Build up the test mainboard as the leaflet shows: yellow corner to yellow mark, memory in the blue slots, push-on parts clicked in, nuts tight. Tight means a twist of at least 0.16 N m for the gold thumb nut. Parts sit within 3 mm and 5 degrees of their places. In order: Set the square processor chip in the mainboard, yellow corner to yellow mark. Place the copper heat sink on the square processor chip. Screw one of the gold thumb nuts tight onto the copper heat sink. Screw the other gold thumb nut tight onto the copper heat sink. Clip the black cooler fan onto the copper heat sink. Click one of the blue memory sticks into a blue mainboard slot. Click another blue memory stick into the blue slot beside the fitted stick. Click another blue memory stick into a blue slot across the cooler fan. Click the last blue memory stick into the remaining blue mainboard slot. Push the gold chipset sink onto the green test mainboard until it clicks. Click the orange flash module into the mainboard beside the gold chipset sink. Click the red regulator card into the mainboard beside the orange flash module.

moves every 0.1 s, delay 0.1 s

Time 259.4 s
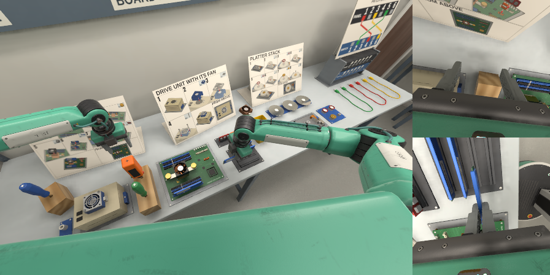C554 R534665339500600500542500409005e623597310 L409648340500600500591500542069e351564273

R443496468
R443500468
R444504467
R444506468
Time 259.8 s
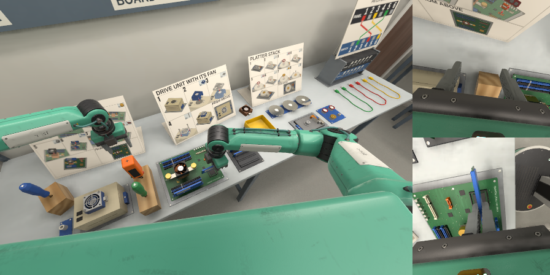C554 R508664326500600500542500409005e603606318 L409648340500600500591500542069e351564273

R445508469500499501500e445518507
R448508472
R459508480 L501499499
R472506487
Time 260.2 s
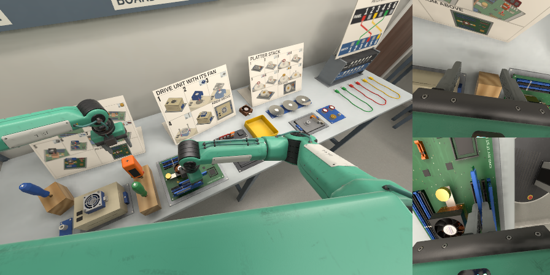C554 R484668313500600499542499409005e576616321 L409648340500600500591500542069e352564273

R487503494
hold
R502500499
hold
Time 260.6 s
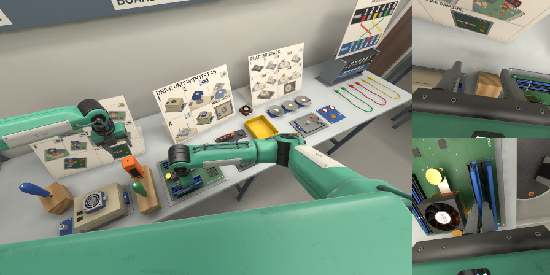C554 R480669311500600499542500409005e572617320 L409648340500600500591500542069e351564273

R501499499
hold
hold
R502499500
hold
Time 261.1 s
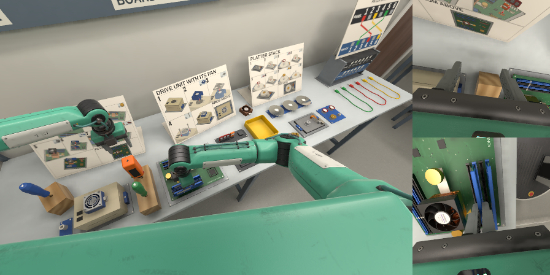C554 R480669311500600499542500409005e572617320 L409648340500600500591500542069e351564273

hold
hold
R501504499
R500508499
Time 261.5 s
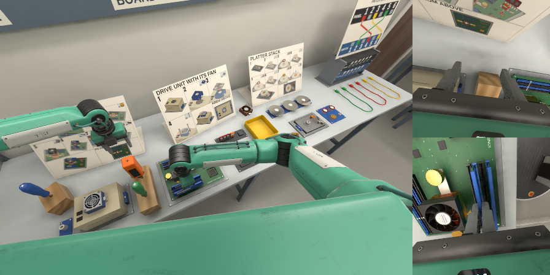C554 R480669311500600499542500409005e572617320 L409648340500600500591500542069e351564273

R501510499
R501509499
R501509499
R501510499
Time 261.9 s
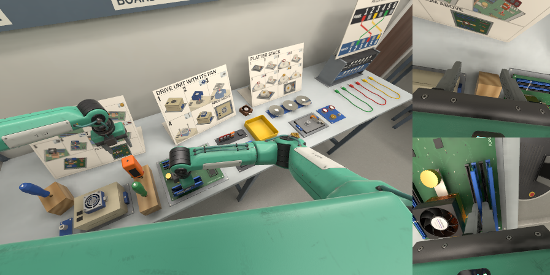C554 R480673311500600499542500409005e572618319 L409648340500600500591500542069e351564273

R502513499
R501515500
R501513500
hold
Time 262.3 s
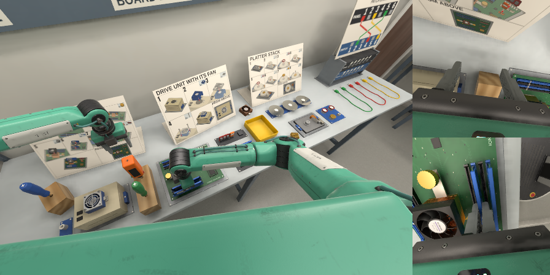C554 R480674312500600500542500409005e571619319 L409648340500600500591500542069e351564274

hold
R502509500
R502505500
R502501500
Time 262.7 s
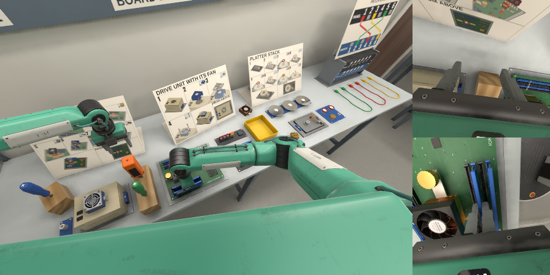C554 R480674312500600499542500409005e571619319 L409648340500600500591500542069e351564274

R501498500
R501497500
hold
hold
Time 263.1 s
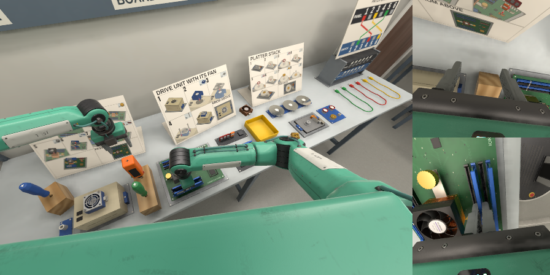C554 R480674311500600499542499409005e572619319 L409648340500600500591500542069e352564273

hold
R501498500
R501499499500500500510
R501499499500500500508
hold
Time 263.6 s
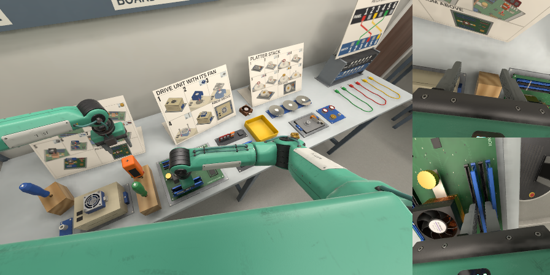C554 R480674311500600499542499409015e572619319 L409648340500600500591500542069e351564273

hold
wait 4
R502500499
hold
R501500499
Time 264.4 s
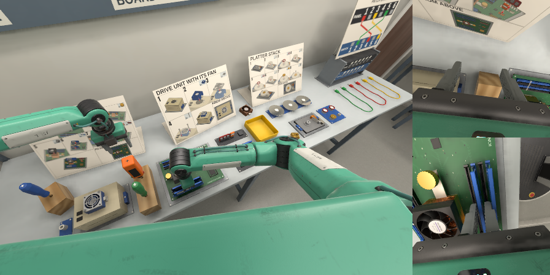C554 R480674311500600499542499409013e572619319 L409648340500600500591500542069e351564273

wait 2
R501488499
R504477500501500500505
R515475508
R529478516
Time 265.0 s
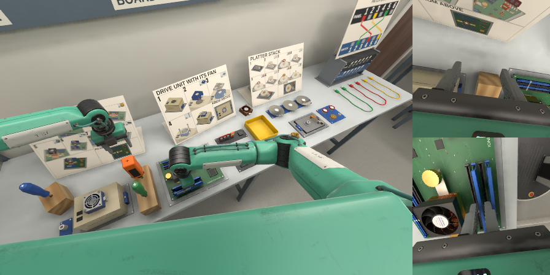C554 R481670311500600500542500409017e572618320 L409648340500600500591500542069e351564273

R543485525
R552491531
R555496533
R555499533
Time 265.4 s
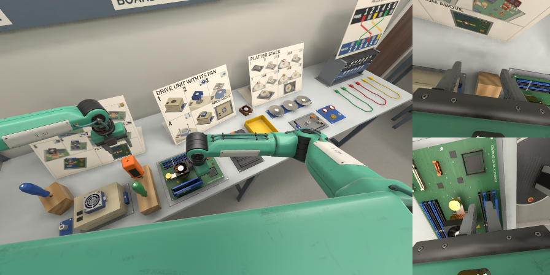C554 R497663322500600500542500409018e589611321 L409648340500600500591500542069e351564273

R555502533
R555503533
R555504533
R555504533
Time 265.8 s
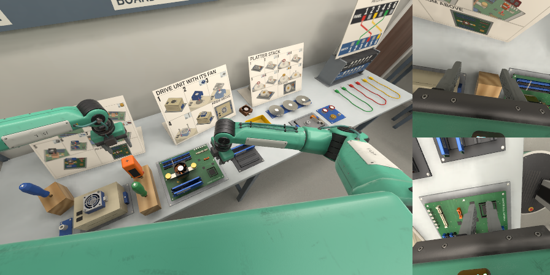C554 R521663336500600500542500409018e611603316 L409648340500600500591500542069e351564273

R554505533
R551505530
R540503523e518486492
R527502516
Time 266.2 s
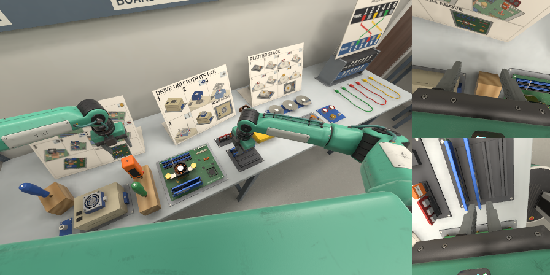C554 R543666351499600500542500409018e625596309 L409648340500600500591500542069e351564273

R513501508
hold
hold
hold
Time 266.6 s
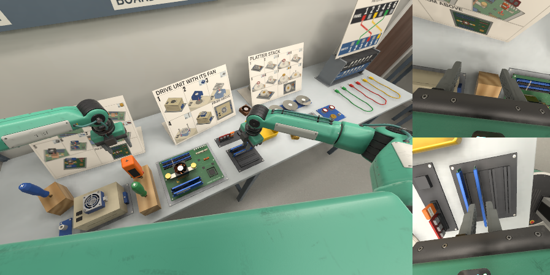C554 R551666355500600500542500409018e628593308 L409648340500600500591500542069e351564273

hold
hold
R499499499
hold
hold
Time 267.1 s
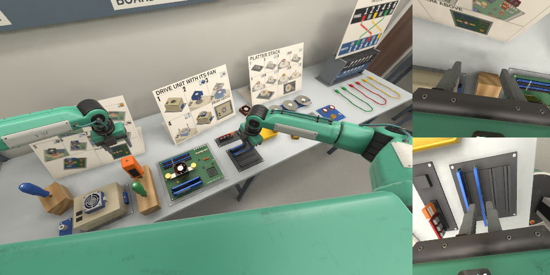C554 R550666355500600500542500409018e628593308 L409648340500600500591500542069e351564273

R500499499
hold
R500500499
R500508499
R500517499
R500521499
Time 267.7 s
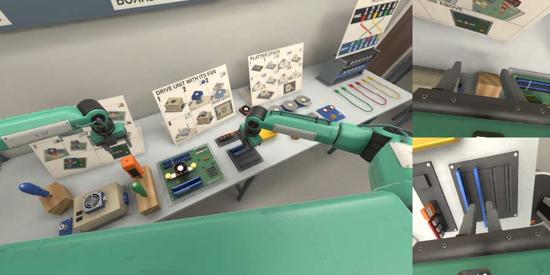C554 R550669355500600500542500409018e628593308 L409648340500600500591500542069e351564273

R501520498
R500512498
hold
hold
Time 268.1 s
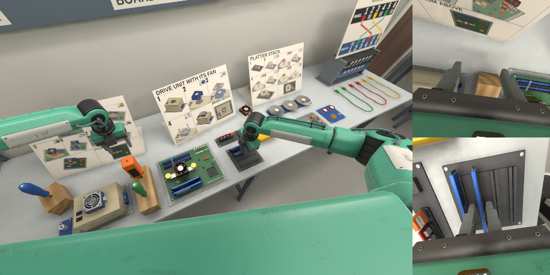C554 R550676355500600500542500409018e626597307 L409648340500600500591500542069e351564273

R501499499500500500482
hold
hold
R500499499
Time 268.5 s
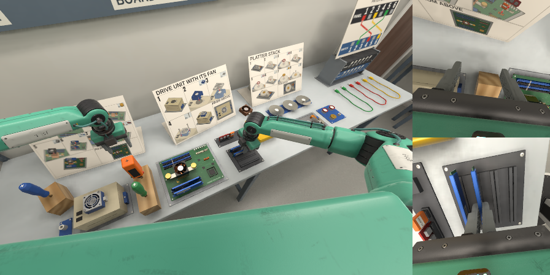C554 R550676355500600500542500409005e626597307 L409648340500600500591500542069e351564273

hold
hold
R500490499
R497480498
R484474496
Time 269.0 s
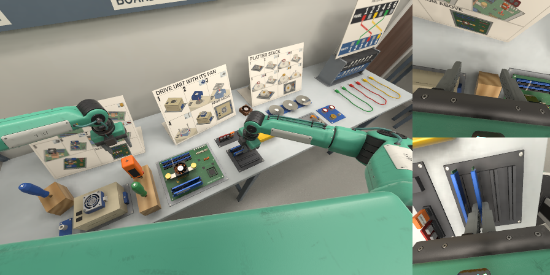C554 R550673355500600500542500409005e626596307 L409648340500600500591500542069e351564272

R469472494
R454475492
R446480490
R442485489e457508526
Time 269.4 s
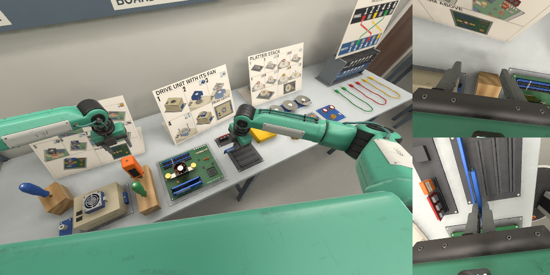C554 R535663352500600500542500409005e620596313 L409648340500600500591500542069e351564273

R441489489e454508525
R441491489e450509522
R442493489e449509519
R442494489
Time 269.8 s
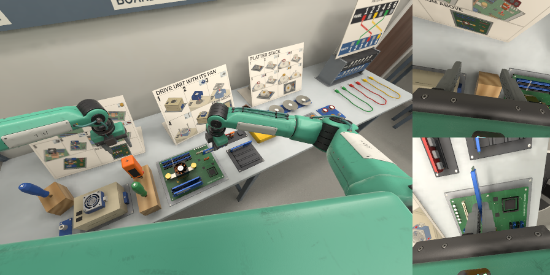C554 R509658348500600500542500409005e601600323 L409648339500600500591500542069e351564272

R441496489
R441499489
R442504489
R447513489
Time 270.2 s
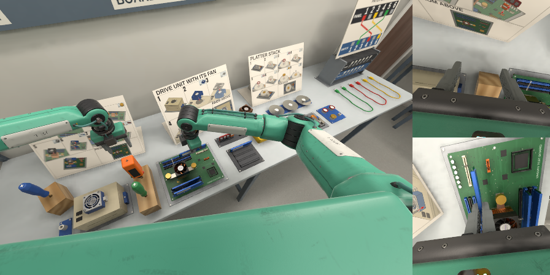C554 R483658344500600499542499409005e577603329 L409648339500600500591500542069e351564272

R455520490
R472522494
R488520497
R498513499
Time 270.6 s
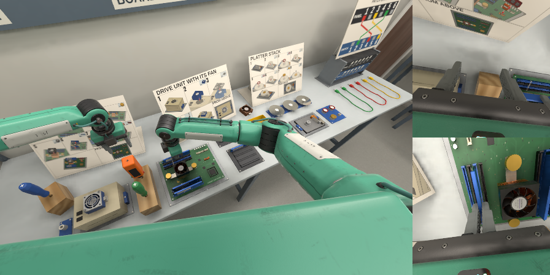C554 R467666341500600500542499409005e559607327 L410648340500600500591500542069e352564273

hold
hold
hold
hold
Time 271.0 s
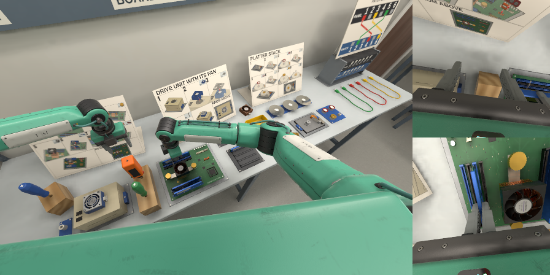C554 R466669341500600500542500409005e557609326 L409648340500600500591500542069e351564273

R501499499
hold
R502499499
hold
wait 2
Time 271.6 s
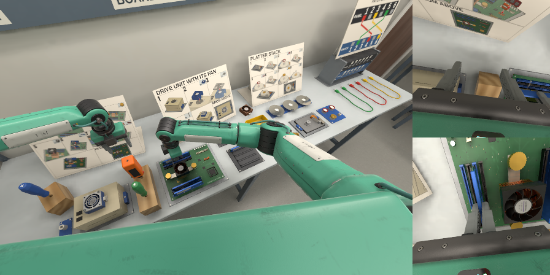C554 R466669341500600500542500409005e558609326 L409648340500600500591500542069e351564273

R501503499
R501508499
R501510499
R501509499
R502509499
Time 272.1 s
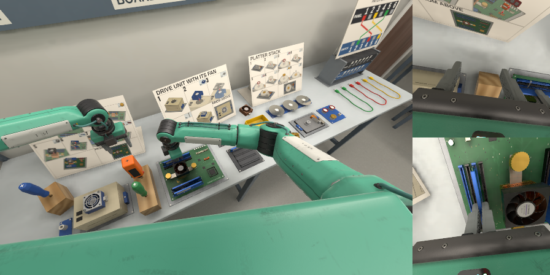C554 R466672341500600500542500409005e557610325 L409648340500600500591500542069e351564273

R502510499
R502513499
R502516499
R501514499
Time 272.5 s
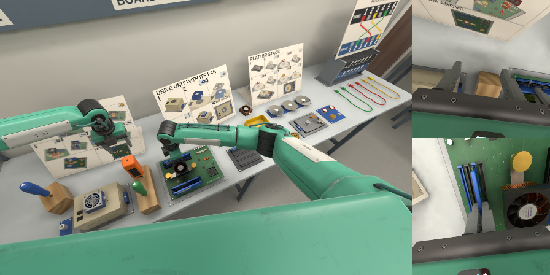C554 R466674341500600500542500409005e557611326 L409648340500600500591500542069e351564274

hold
hold
R502508499
R502505499
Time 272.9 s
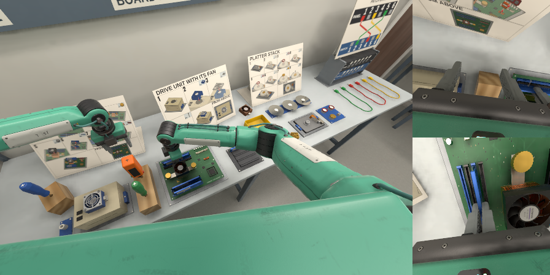C554 R466674342500600500542500409005e556611326 L409648340500600500591500542069e351564274

R502501499
R502498499
R501497499
hold
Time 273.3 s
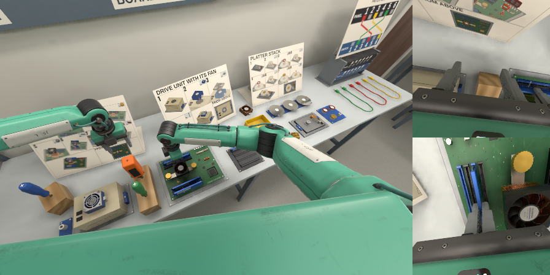C554 R467674341500600499542499409005e557611325 L409648340500600500591500542069e352564273

hold
hold
R501498499
R501499499500500500510
R501499499500500500508
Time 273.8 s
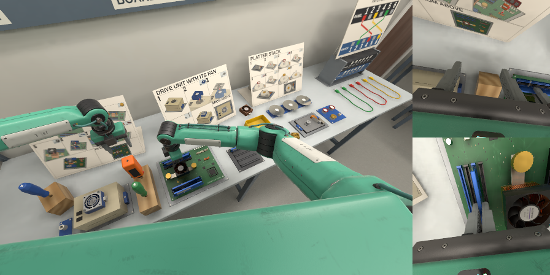C554 R467674341500600500542500409005e557611325 L409648339500600500591500542069e351564273

hold
hold
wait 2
R502488499e501493504
R505477500500500501505e504488508
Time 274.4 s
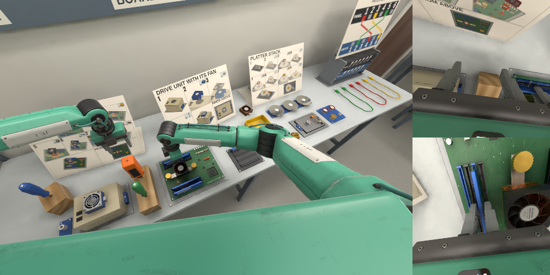C554 R466674341500600500542499409013e557611325 L409648340500600500591500542069e351564273

R517474504
R533478508500500500500
R549485511
R560492514
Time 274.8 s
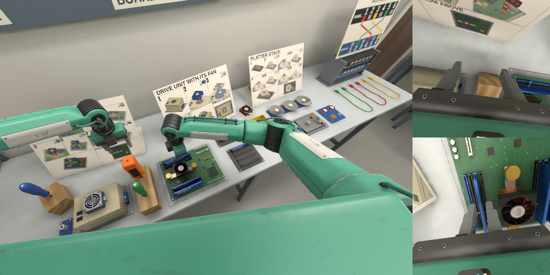C554 R474664342500600500542500409018e565606328 L410648340500600500591500542069e352564273

R564497515
R563499516
R563502516
R563503515
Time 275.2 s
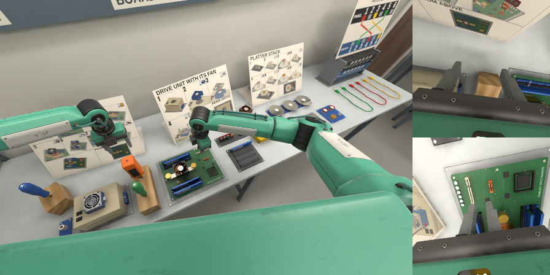C554 R499662349499600500542500409018e589603326 L409648339500600500591500542069e351564273

R564504515
R564505515
R562505515e540485483
R557504515
